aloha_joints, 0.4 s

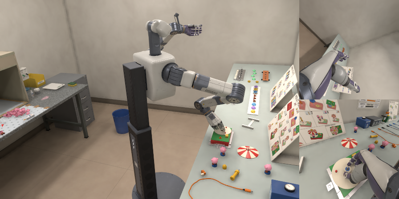R joints 70 38 -125 121 -141 107 35, 377 -275 61, 49 -11 -86, -24 -97 -1, 12, tips 15 28 124, 15 65 125, 6 45 63, -10 43 56, -22 41 51. L joints 87 49 -44 130 -140 96 -15, 540 184 662, 82 -57 3, -54 -76 36, 96, tips 15 12 123, 21 -106 124, 4 -106 125, -13 -107 122, -28 -104 102. Torso joints 792. Base. Camera -666 -1398 990, 38 82 -42, 89 -45 -8
[1.518, 0.850, -0.760, 2.276, -2.449, 1.684, -0.261, 1.00, 0.015, 0.012, 0.123, 0.021, -0.106, 0.124, 0.004, -0.106, 0.125, -0.013, -0.107, 0.122, -0.028, -0.104, 0.102, 1.216, 0.670, -2.188, 2.119, -2.468, 1.870, 0.611, 0.12, 0.015, 0.028, 0.124, 0.015, 0.065, 0.125, 0.006, 0.045, 0.063, -0.010, 0.043, 0.056, -0.022, 0.041, 0.051, 0.792, 0.000, 0.000, 0.000]

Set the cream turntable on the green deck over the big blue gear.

[1.518, 0.850, -0.760, 2.276, -2.449, 1.684, -0.261, 1.00, 0.015, 0.012, 0.123, 0.021, -0.106, 0.124, 0.004, -0.106, 0.125, -0.013, -0.107, 0.122, -0.028, -0.104, 0.102, 1.217, 0.671, -2.188, 2.119, -2.468, 1.868, 0.610, 0.18, 0.015, 0.023, 0.124, 0.015, 0.070, 0.125, 0.006, 0.045, 0.063, -0.011, 0.043, 0.055, -0.021, 0.041, 0.052, 0.792, 0.000, 0.000, 0.000]
